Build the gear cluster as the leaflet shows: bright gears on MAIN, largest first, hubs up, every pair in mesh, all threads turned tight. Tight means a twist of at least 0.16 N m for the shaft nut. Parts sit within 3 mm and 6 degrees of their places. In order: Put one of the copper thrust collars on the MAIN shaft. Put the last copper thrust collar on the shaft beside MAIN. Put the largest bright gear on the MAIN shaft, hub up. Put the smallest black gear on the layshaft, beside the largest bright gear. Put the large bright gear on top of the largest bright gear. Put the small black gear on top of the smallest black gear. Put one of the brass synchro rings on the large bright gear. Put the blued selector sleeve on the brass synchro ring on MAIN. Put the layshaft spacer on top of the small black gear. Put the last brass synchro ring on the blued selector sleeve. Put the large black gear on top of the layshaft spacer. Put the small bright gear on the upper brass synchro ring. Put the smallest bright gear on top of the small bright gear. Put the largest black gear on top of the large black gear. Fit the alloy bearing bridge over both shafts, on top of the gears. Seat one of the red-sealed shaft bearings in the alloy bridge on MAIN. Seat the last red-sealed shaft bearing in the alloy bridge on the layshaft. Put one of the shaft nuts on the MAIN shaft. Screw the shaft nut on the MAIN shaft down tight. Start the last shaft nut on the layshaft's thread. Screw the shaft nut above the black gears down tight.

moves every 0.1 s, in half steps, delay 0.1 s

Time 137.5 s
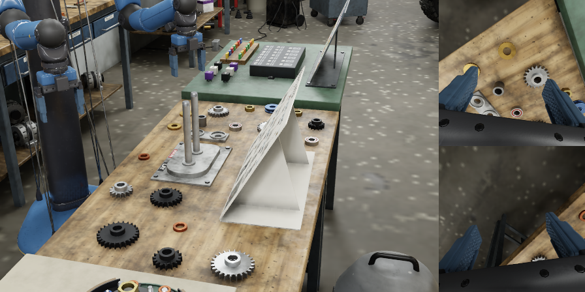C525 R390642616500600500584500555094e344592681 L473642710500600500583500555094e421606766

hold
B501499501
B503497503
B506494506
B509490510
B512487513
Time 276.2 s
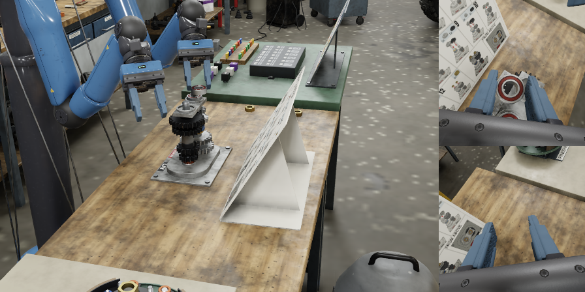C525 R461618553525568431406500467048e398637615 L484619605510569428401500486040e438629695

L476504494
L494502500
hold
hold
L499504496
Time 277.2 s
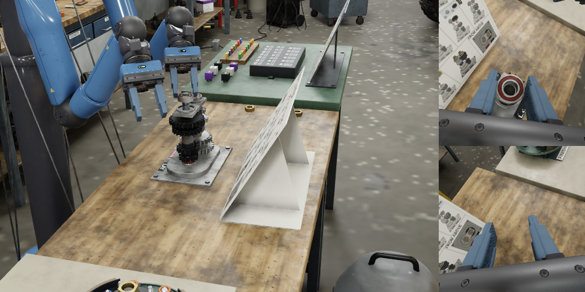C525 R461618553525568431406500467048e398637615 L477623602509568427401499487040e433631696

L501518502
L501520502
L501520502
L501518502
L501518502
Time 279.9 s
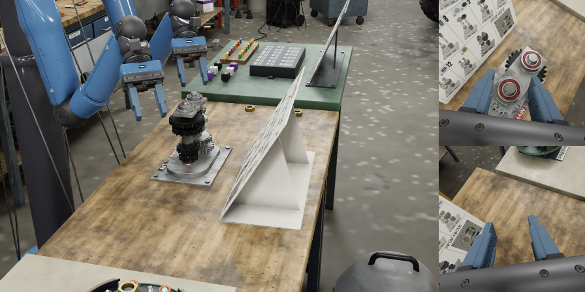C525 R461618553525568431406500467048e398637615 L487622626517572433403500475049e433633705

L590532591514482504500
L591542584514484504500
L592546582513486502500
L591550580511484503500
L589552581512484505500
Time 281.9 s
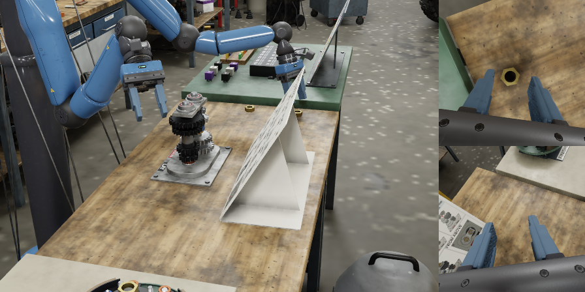C525 R461618553525568431406500467048e398637615 L565667704523594475428500431049e471616723

hold
L501512498500506500500
L505524495500512500500
L506532492500514500500
L506534492500512500500
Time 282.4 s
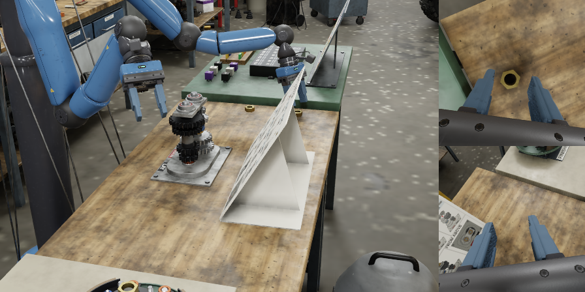C525 R461618553525568431406500467048e398637615 L565670703522594474424500435049e472614723

L503530495
L501524498500502500500
L501518498
L500512500499500498460
L500506500499500498460
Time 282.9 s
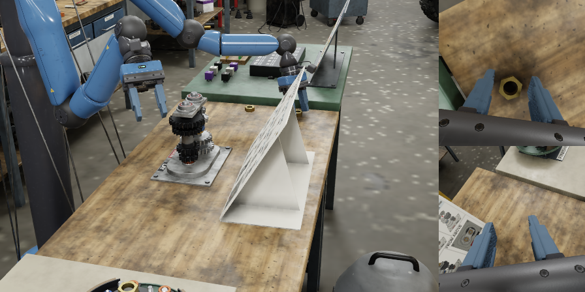C525 R461618553525568431406500467048e398637615 L566677702521594473421500439049e475612722

L498502501500500500460
hold
L500500500500500500460
L500500500500500500469
L500496500
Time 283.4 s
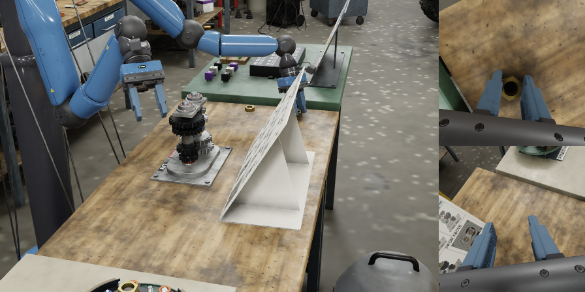C525 R461618553525568431406500467048e398637615 L566678702521594473421500439029e475612722

L495484495500506500500
L483470484500510500500
L459470458500516500500
L433476432500520500500
L416480416500522500500
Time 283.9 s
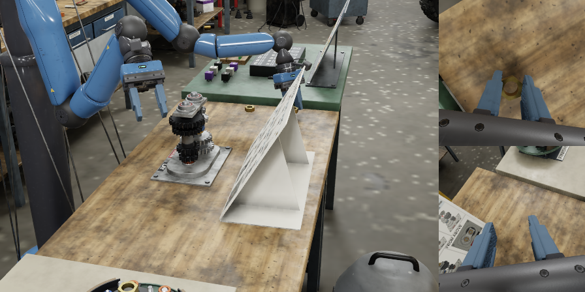C525 R461618553525568431406500467048e398637615 L560673695519594471416500446029e471616721

L410482411500522500500
L408484412501522502500
L409486414501520502500
L414488416498520501500
L422492422498520501500
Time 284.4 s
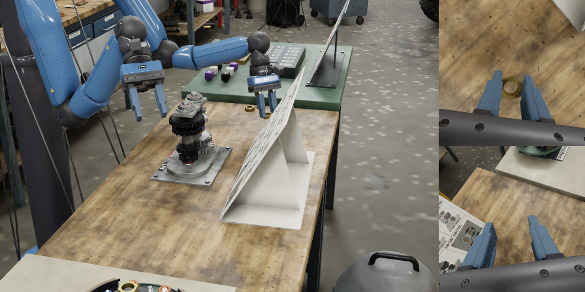C525 R461618553525568431406500467048e398637615 L536668672513594469407501464029e454627714

L441494440499518502500
L462498461501512502500
L482498480
hold
hold
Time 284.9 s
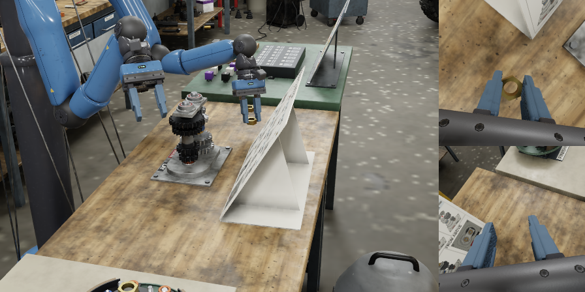C525 R461618553525568431406500467048e398637615 L524667660509594468403500475029e447629710

hold
L500500500
hold
R500492500e500492500 L500492500e500494500
R500480500e500480500 L500480500e500480500
R500468500e500468500 L500466500e500468500
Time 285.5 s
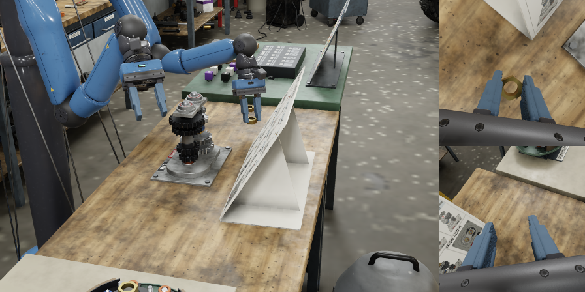C525 R461616553525568431406500467048e398635615 L524665660509594467403500474029e448627710

R498456501e504460499 L500456500e500462500
R498446501e509458495 L500446500e502458499
R500452500e506458498 L500452500e500458500
R500460500e500460500 L500460500e500460500
R500462500e498460501 L500462500e498462501
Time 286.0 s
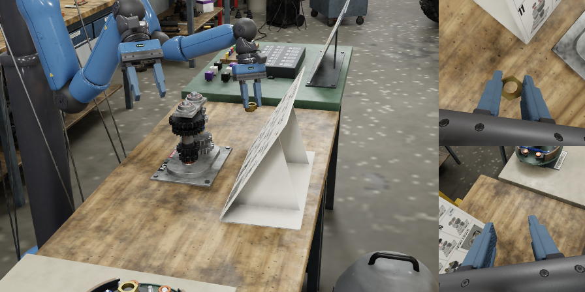C525 R461604553525568431406500467048e400626614 L524654660509594467403500474029e448619710

R500460500e500460500 L500458500e498460501
R500458500e500460500 L498458501e498460501
R498460501e498460501 L498460501e498460501
R498462501e498460501 L500462500e498460501
R500460500e500460500 L500460500e500460500
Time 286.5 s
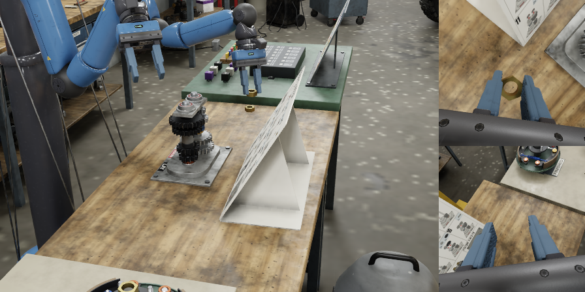C525 R461593553525568431406500467048e399615614 L524643660509594467403500474029e448607710

R500460500e500460500 L500460500e500460500
R500460500e500460500 L500460500e500460500
R500462500e496460501 L500462500e499460502
R500470500e491460505 L500468500e497460503
R498482501e489474505 L499482502e497474503
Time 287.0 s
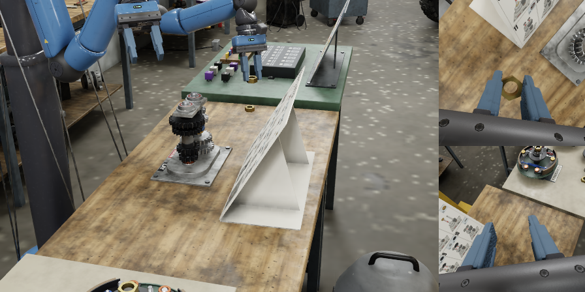C525 R461582553525568431406500467048e399602615 L524631660509594467403500474029e448594710

hold
hold
hold
hold
hold
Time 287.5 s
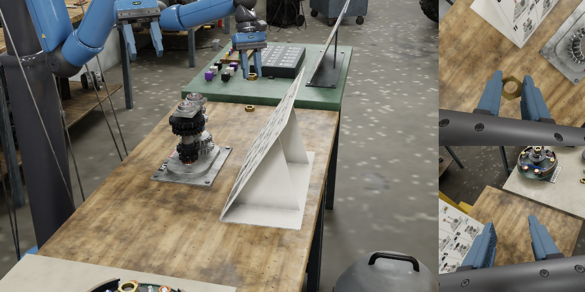C525 R461581553525568431406500467048e398600615 L524631660509594467403500474029e447593710

L485496485
L468492469
L448486450
L433480434
L422474422
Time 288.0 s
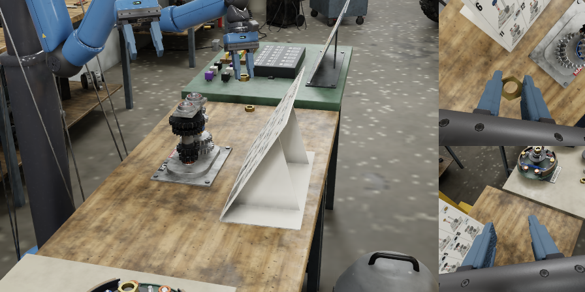C525 R461581553525568431406500467048e398600615 L516629652509594468403500474029e444594709

L416470418
R500500500 L416472416
L418476415
L423486420
L430496430
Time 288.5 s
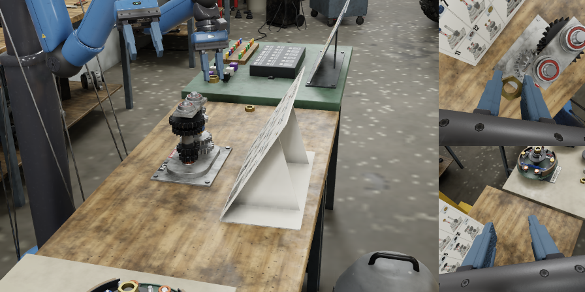C525 R461581553525568431406500467048e398600615 L493622629509594468403501474029e436595702

L447502446498502501500
L465504464
L482504482
hold
hold
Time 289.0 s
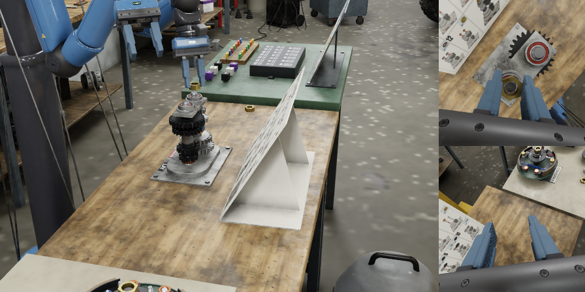C525 R461581553525568431406500467048e398600615 L483623618509594467403500475029e432595698

hold
hold
hold
L497504503
L495508505
L495512505
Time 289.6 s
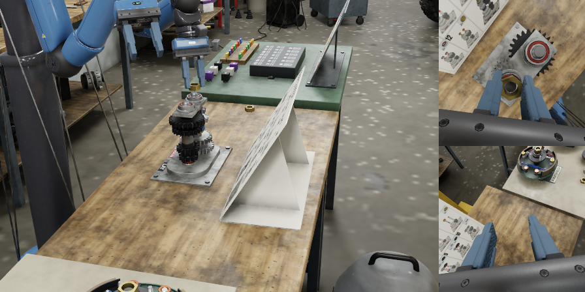C525 R461581553525568431406500467048e398600615 L483624619509594467403500475029e432595698

L499514502
L500514500
L500512500500502500500
L498508501500514500500
L498506499500530500500
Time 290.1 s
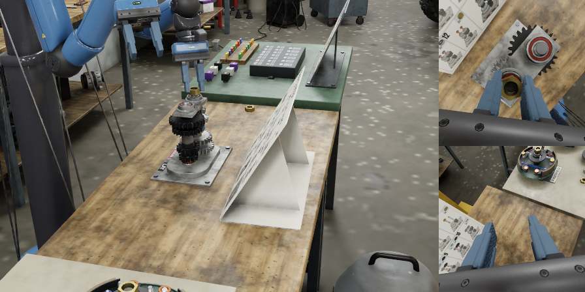C525 R461581553525568431406500467048e398600615 L482627619507594466402500479029e432596699

L496506499500536500500
L496506499500534500500
L498506499500522500500
hold
hold
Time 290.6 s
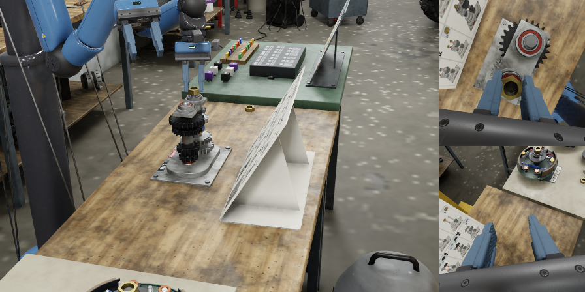C525 R461581553525568431406500467048e398600615 L482627619499594466400500502029e434595698

hold
L500500500
L500494500
hold
hold
hold
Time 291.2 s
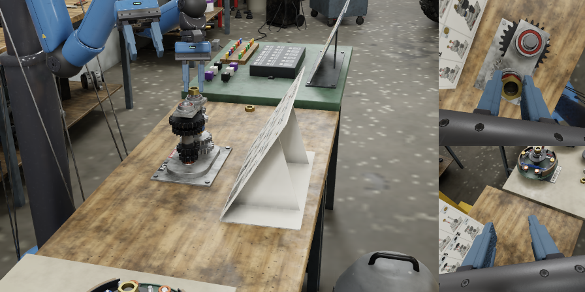C525 R461581552525568431406500467048e398601615 L482627619499594466400500502029e433595698

L500496500500500500513
L500500500502500499500
L499498502510500499500
L497498505521500500500
L500502506534500501500
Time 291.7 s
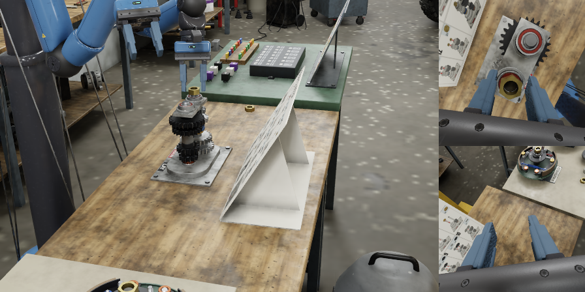C525 R461581553525568431406500467048e398600615 L482626620500596471400500502042e434594697

L500506508539500499500
L500506508535500498500
L498506509527500499460
L499502504515500500460
L499500502504500501460
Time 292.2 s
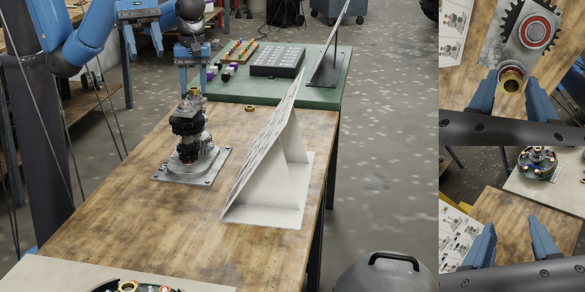C525 R461581552525568431406500467048e398600615 L482628621500600500400500502042e438589687

hold
hold
L500500500500500500469
L498500501500508500500
L498500501500546500500
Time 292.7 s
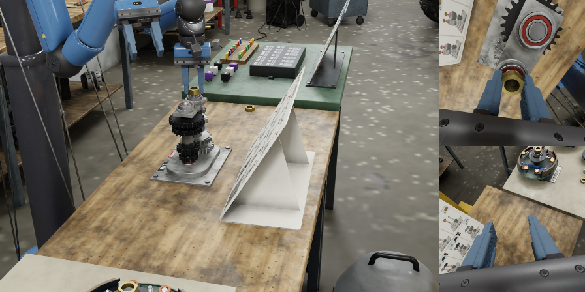C525 R461581553525568431406500467048e398600615 L482628622500600500400500503029e438588686

L498500501500588500500
L498500501500608500500
L498500501500610500500
L498500501500610500500
L498500501500612500500
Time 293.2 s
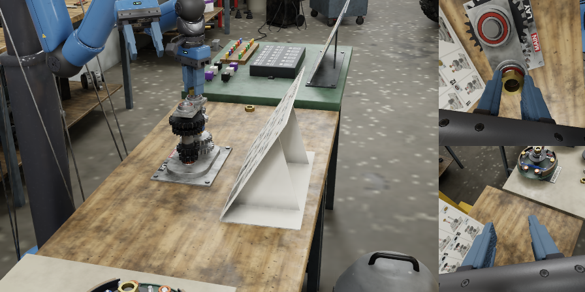C525 R461581553525568431406500467048e398600615 L482628622500600500437500578029e438588686

L498500501500612500500
L498500501501610502500
L498500501501610502500
L498500501500612500500
L498500501500612500500
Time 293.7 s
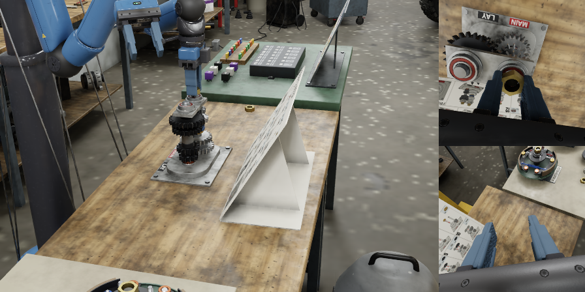C525 R461581553525568431406500467048e398600615 L482628622500600500536500593029e438588686

L498500501500610500500
L498500501500610500500
L498500501500612500500
L498500501500612500500
L498500501500610500500
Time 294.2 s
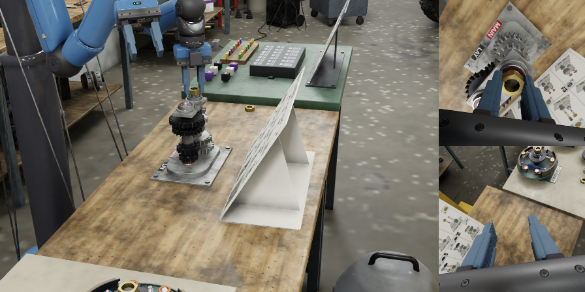C525 R461581553525568431406500467048e398600615 L482628622500600500599500514029e438588686

L498500501500610500500
L498500501500612500500
L498500501500612500500
L498500501500612500500
L498500501500610500500
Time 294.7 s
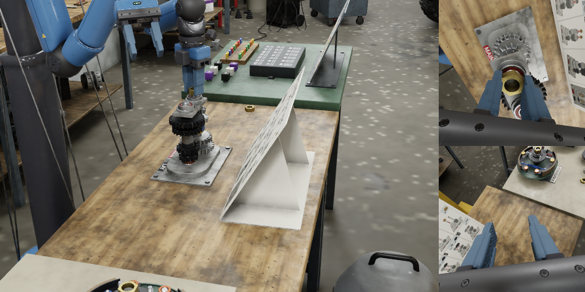C525 R461581553525568431406500467048e398600615 L482628622500600500562500421029e438588686

L498500501500610500500
L498500501500612500500
L498500501500612500500
L498500501500610500500
L498500501500604500513
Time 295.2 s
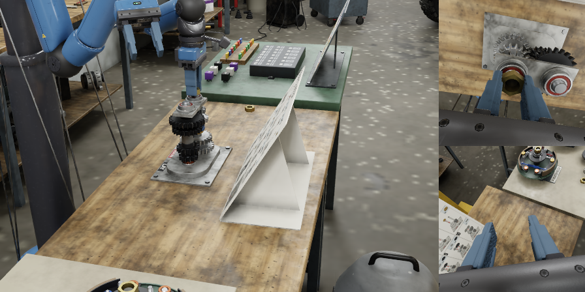C525 R461581553525568431406500467048e398600615 L482628622500600500462500407029e438588686

L498500501500564500500
L498500501500522500500
hold
hold
hold
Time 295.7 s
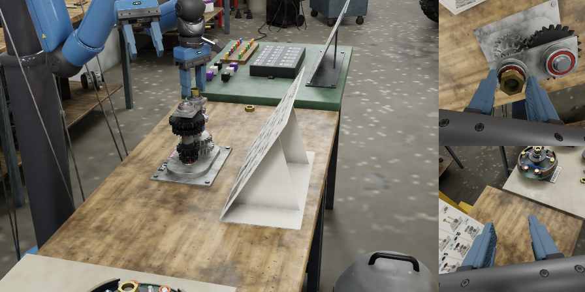C525 R461581553525568431406500467048e398600615 L482628622500600500429500429042e438588686

L502500499500492500500
L502500499500452500500
L500498500500408500500
L500498500500388500500
L500500500500386500500
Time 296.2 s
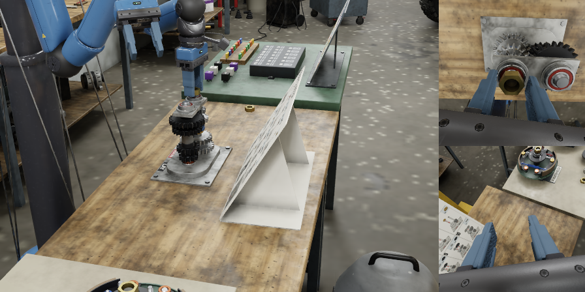C525 R461581553525568431406500467048e398600615 L482628622500600500469500405042e438588686

L500500500500384500500
L499500502500384500500
L499500502500386500500
L500500500502386499500
L500498500502384499500
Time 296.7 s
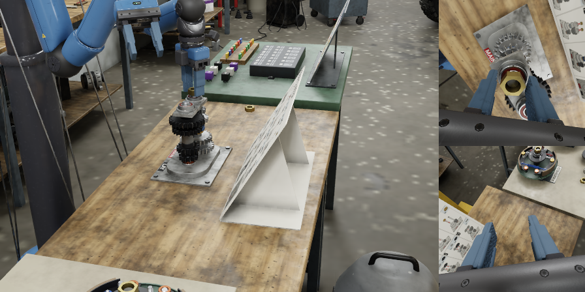C525 R461581553525568431406500467048e398600615 L482628622500600500570500428042e438588686

L500498500500384500500
L500500500500386500500
L500500500500386500500
L500498500500384500500
L500500500500384500500
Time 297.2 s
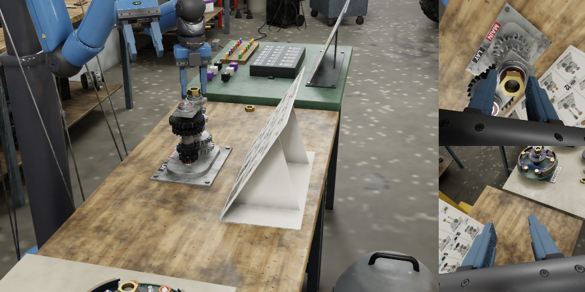C525 R461581553525568431406500467048e398600615 L482628622500600500596500529042e438588686

L500500500500386500500
L500500500500386500500
L498498501500386500500
L498498501500386500500
L500500500500386500500
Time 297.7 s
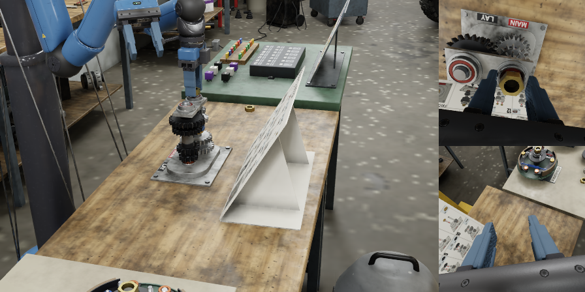C525 R461581553525568431406500467048e398600615 L482628622500600500518500598042e438588686

L500500500500384500500
L500500500500384500500
L500500500500384500500
L500500500500386500500
L500498500500394500460
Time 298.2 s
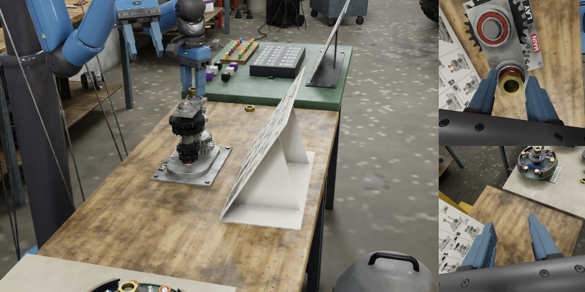C525 R461581553525568431406500467048e398600615 L482628622500600500421500561042e438588686

L500498500500434500460
L500500500500476500460
L498500501500496500462
hold
hold
